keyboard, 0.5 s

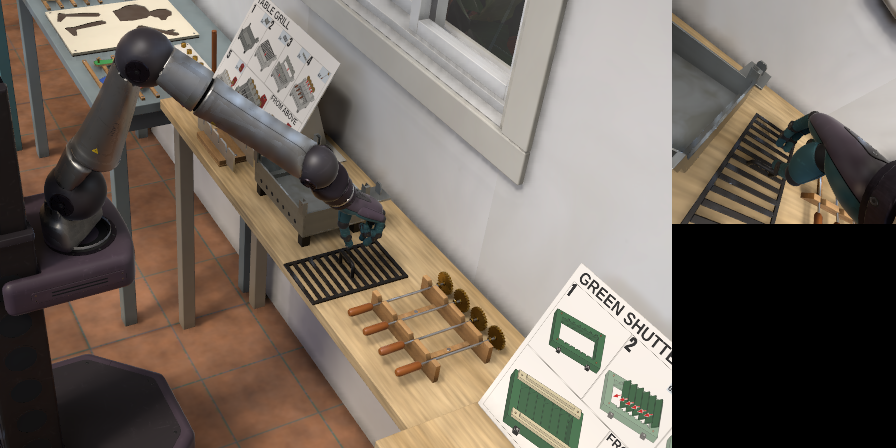R 132 1094 1433, 0 100 0, 88 0 47, 19, tips 15 30 124, 23 64 125, 7 64 125, -10 40 66, -21 39 60. Base. Camera 1171, 5 59 80, 100 -8 0

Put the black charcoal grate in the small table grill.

> a15 s7 x1
